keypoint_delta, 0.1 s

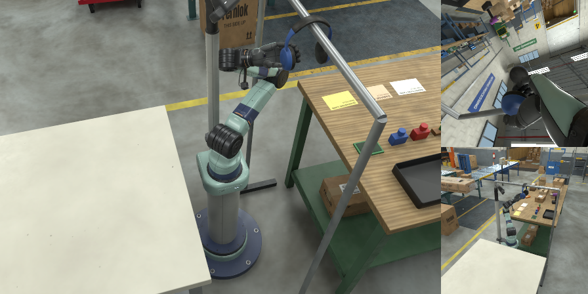R 226 823 1052, 45 -46 -76, 87 5 49, 59, tips 15 10 124, 21 84 125, 4 84 125, -13 85 122, -28 86 109. Camera 2244, 0 77 64, 100 0 0

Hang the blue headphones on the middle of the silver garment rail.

R498549507496500498504500502t500500500i500500500m500500500r500500500l500501500
